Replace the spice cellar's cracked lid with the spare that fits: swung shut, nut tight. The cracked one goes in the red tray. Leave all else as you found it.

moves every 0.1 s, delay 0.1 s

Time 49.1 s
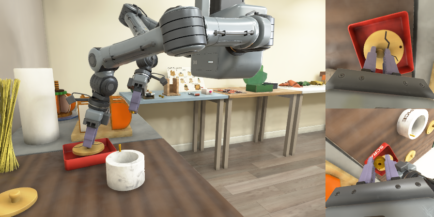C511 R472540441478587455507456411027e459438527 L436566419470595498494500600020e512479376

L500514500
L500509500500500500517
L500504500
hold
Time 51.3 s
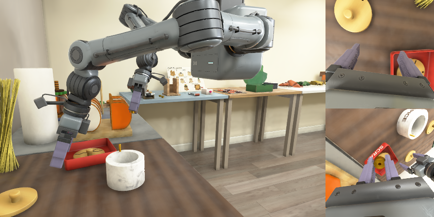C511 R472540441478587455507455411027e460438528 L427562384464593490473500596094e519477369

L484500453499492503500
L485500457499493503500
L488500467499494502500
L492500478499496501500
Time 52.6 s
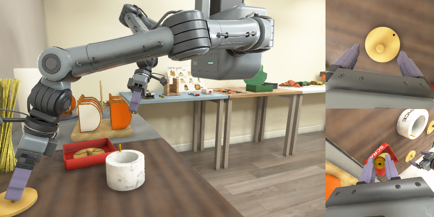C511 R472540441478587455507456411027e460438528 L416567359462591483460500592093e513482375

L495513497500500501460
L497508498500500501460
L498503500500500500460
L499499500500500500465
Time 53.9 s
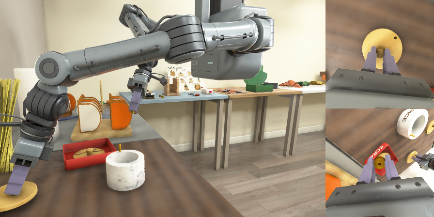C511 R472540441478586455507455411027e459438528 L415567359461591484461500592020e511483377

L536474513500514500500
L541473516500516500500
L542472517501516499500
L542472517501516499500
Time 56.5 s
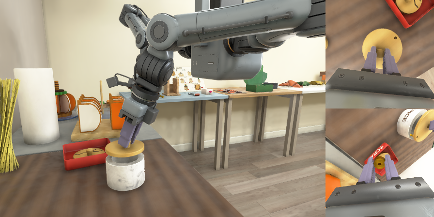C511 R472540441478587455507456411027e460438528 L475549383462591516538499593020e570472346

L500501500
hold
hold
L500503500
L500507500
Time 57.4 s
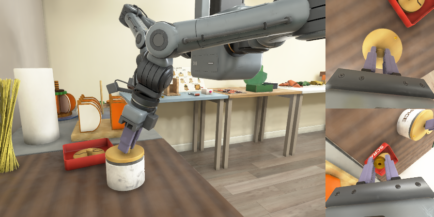C511 R472540441478587455507456411027e460438528 L475553383462591516538499593020e569474346

hold
hold
hold
hold
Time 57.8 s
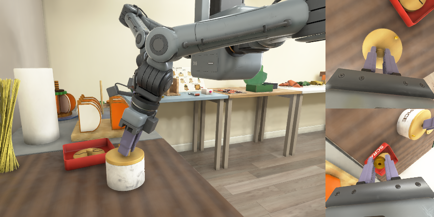C511 R472540441478587455507456411027e460438528 L475554383462591516538499593021e569474346

hold
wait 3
L499500501
R499500502 L498500502500501500500 B500500502
R498500503500501500500 L496500503 B500500504
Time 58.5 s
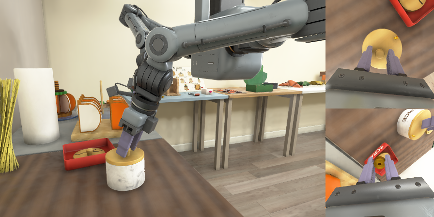C511 R472540441478587455507456411027e460438528 L475554383462591516538499593037e569474346

R498500505500502500500 L495500504500501500500 B500500507
R497500506500502500500 L493500506500502500500 B500500509
R496500507500502500500 L492500507500503500500e489496500 B500500512
R495500509500503500500 L490500509500503500500 B500500514
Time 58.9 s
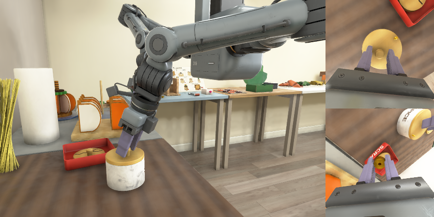C511 R472540441477586455507455411027e458438527 L475554383462591516538499593037e569474347

R495500510500503500500 L488500510500503501500 B500500515
R494500512500503500500 L487500511500503500500 B500500517
R493500513500504500500 L486500512500504500500 B500500519
R493499513500504500500 L485500513500504500500 B500500520
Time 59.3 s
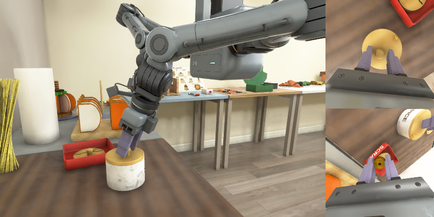C511 R472540441478586455507455411027e456438526 L475554383462591516538499593037e569473348

R493500514500504500500 L484500514500504500500 B500500521
R492500515500505500500 L483500515500504500500 B500500522
R493500515500505500500 L483500515500505500500 B500500522
R492499515500504500500 L483499514500505500500 B500500523
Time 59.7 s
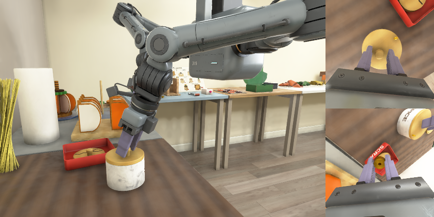C511 R472540441478586455506455411027e453438524 L475554383462591516538499593037e570473349

R492500515500504500500 L483499514500504500500 B500500523
R492500515500505500500 L483500515500504500500 B500500523
R493500515500505500500 L483500515500505500500 B500500523
R493500515500505500500e500496509 L483500515500505500500 B500500522
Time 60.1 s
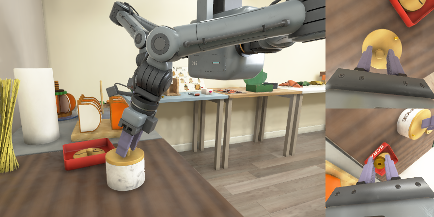C511 R472540441478586455507455411027e450437521 L475554383462591516538499593037e570474351

R493500514500504500500 L484500514500504500500 B500500521
R493500513500504500500 L485500513500504501500 B500500520
R493500512501504500500 L486500512500504500500 B500500519
R494500512501503500500 L487500511500503500500e484495504 B500500518
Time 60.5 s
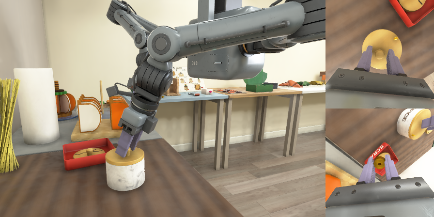C511 R472540441478586455506455411027e447436518 L475554383462591516538499592037e571474354

R494500511500503500500 L488500510500503500500e486496503 B500500516
R495500509500503500500 L490500509500503500500 B500500514
R496500508500502500500 L491500508500502500500 B500500512
R497500506500502500500 L493500506500502500500 B500500510
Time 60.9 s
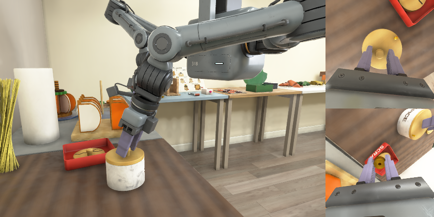C511 R472540441478587455507456411027e445436516 L475554383462591516538499593037e572473356

R497500505 L495500505500502500500 B500500508
R498500503500501500500 L496500503 B500500505
R499500502 L497500502 B500500503
hold
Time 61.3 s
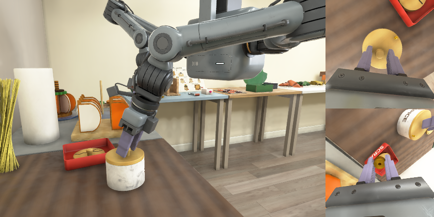C511 R472540441478587455507456411027e444436515 L475554383462591516538499593037e572473357

hold
L504492498
L507485496500501501540
L507486493501503504540
R500500499 L506493492503507506540
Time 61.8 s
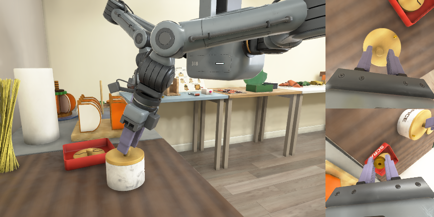C511 R472540441478587455507456411027e444436515 L477551382461591516538500592037e574472356

R500500492502500499500 L505499491505510509540
R499500483505500497500 L504501490506511511540
R498501472508500496500 L505502489507511511500
R498501464511499495500 L505502489508511511500
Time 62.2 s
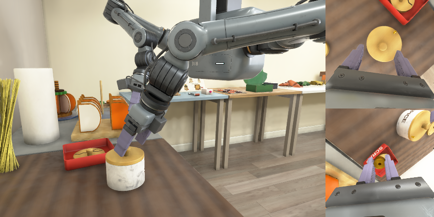C511 R472541437480589459506459409027e445436512 L479550378453584528550499587083e584474354

R498500459512499494500 L506503489508512511500
R498499457512499494500 L506503488508512511500
R497500456513499494500 L506503489509511510500
R496500456512499494500 L506503490509511509500
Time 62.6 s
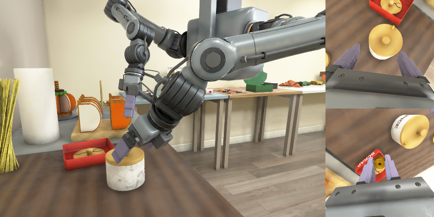C511 R471541420488596475504475403027e451438496 L481551373447571546565500576094e591479354

R496500457512499494500 L506503491509512509500
R497500459511500495500 L505505493510512509500
R498502467509500496500 L503509495511510509500
R498504477506500497500 L502516498511509508500
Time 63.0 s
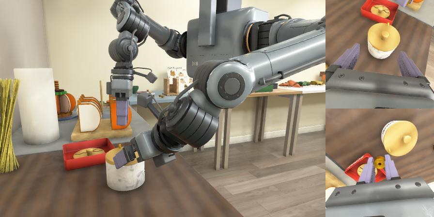C511 R470541401497600494504494400027e464443475 L484552369448556565578500563094e589483354

R498508489503500499500 L498520506509507507500
R498511497 L493521513507504505500
R499508500 L490518517504502503500
L489512517
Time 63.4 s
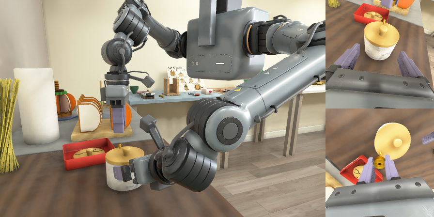C511 R469545395500600500505500400027e471448467 L483560371450540577584500554094e580491357

L490508515
L492507513
R500500500 L495504508
hold
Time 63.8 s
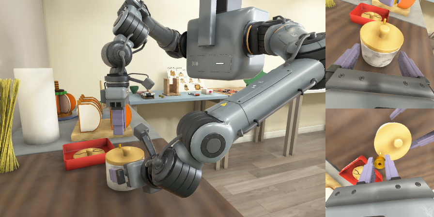C511 R469545395500600500505500400027e471449467 L479565378450539577584500554094e577495359

hold
hold
R499504499
R498509499
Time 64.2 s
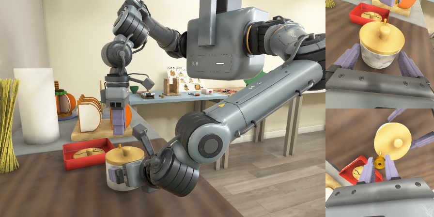C511 R469545395500600500505500400027e471449467 L478565378450539577584500554094e577496359

R499511499 L500500500
R500511499
R500510499
R500509500
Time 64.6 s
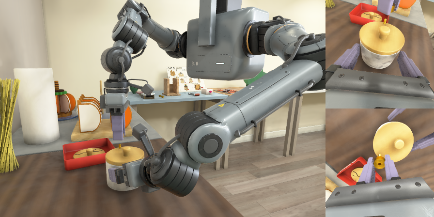C511 R469550395500600500505500400027e471452466 L478565379450539577584500554094e577496359

hold
hold
hold
R500502500
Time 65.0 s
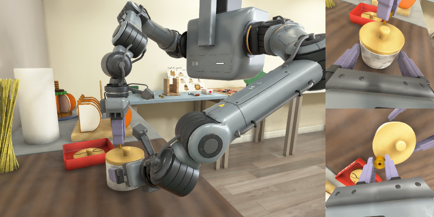C511 R469552395500600500505500400027e471453465 L478565379450539577584500554094e577496359

R500504500
R500505500
R500505500
R500505500
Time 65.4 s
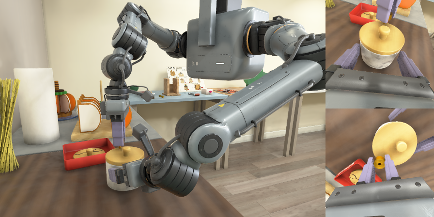C511 R469554395500600500505500400027e471454465 L478565379450539577584500554094e577496359

R500504500
R500503500
hold
hold
R500500499500523500500
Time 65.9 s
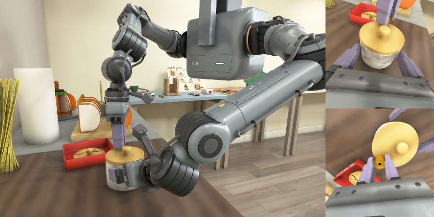C511 R469555395500600500505500400027e471455465 L478565379450539577584500554094e577496359

R500500499500546500500
R500500499500554500500
R500500500500555499500
R500500500500555499500
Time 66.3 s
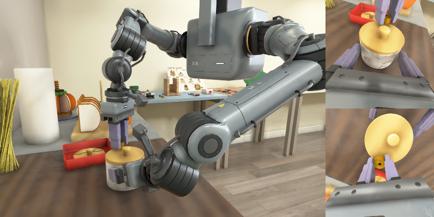C511 R469555395500600500452500412027e469459465 L478565379450539577584500554094e577496359

R500500500500555500500
R500500500500555500500e497508501
R500500500500554500500e500500500
R500500500500554500500e499499501
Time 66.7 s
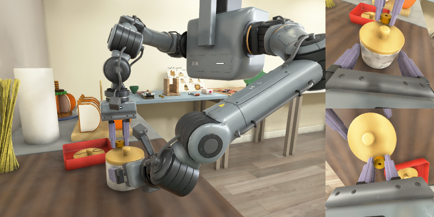C511 R469555395500600500403500478027e467465465 L478565379450539577584500554094e577496359

R500500500500555500500e499499501
R500500500500555500500e500499500
R500500499500554500500e500499500
R500500499500554500500e500501500
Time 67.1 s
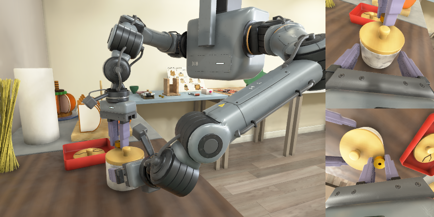C511 R469555395500600500418500557027e468464465 L478565378450539577584500554094e577496359

R500500500500555500500e500501500
R500500500500555500500e500500500
R500500499500555500500e500499500
R500500499500555500500e500501500
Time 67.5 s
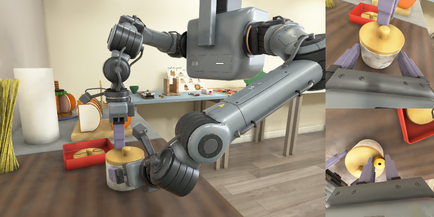C511 R469555395500600500486500599027e468464465 L478565379450539577584500554094e577496359

R501500499500555500500e500501500
R501500499500555500500e500500500
R500500499500554500500e500500500
R500500500500554500500e500500500
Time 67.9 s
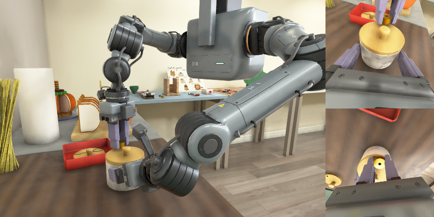C511 R469555395500600500565500576027e467464465 L478565379450539577584500554094e577496359

R500500500500555500500e500500500
R500500500500555500500e501501499
R500500499500555500500e501501499
R500500499500555500500e500500500
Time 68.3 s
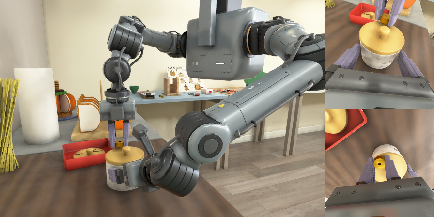C511 R469555395500600500600500504027e467465465 L478565379450539577584500554094e577496359

R500500500500551500510
R500500500500531500500
R500500500500511500500
hold
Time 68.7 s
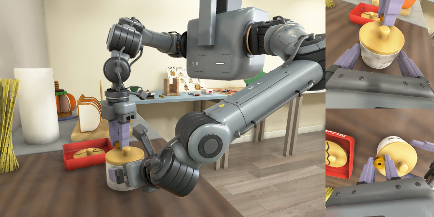C511 R469555395500600500580500440027e467466466 L478565379450539577584500554094e577496359

hold
hold
R500500500500496500500
R500500500500477500500
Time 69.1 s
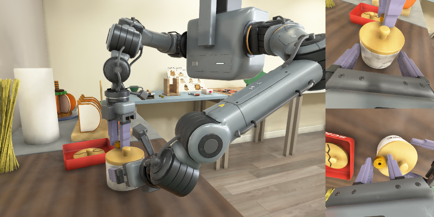C511 R469555394500600500579500438037e467466466 L478565379450539577584500554094e577496359

R501500500500456500500e504486499
R500500500500447500500
R500499500500446500500
R500499500500445500500
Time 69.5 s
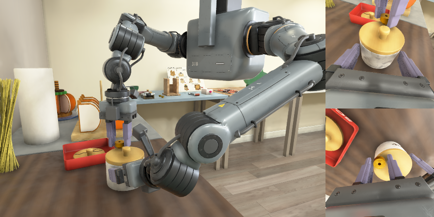C511 R469555395500600500599500489037e468462465 L478565379450539577584500554094e577496359

R500500500500445500500
R500500500500446500500
R500500500500446500500e502496499
R500500500500445500500e500500500
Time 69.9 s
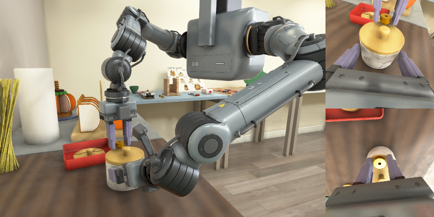C511 R469555395500600500575500566037e470457465 L478565379450539577584500554094e577496359

R500500500500445500500e499500501
R500500500500446500500e500500500
R500500500500446500500e500500500
R500500500500445500500e500500500
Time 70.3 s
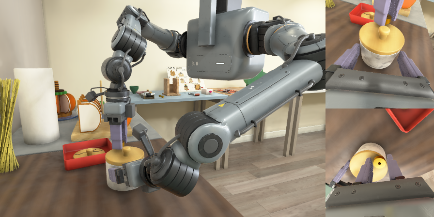C511 R469555395500600500501500600037e470457465 L478565379450539577584500554094e577496359

R500500500500445500500e500498501
R500500500500446500500e500500500
R500500500500445500500e499501501
R500500499500445500500e499501501
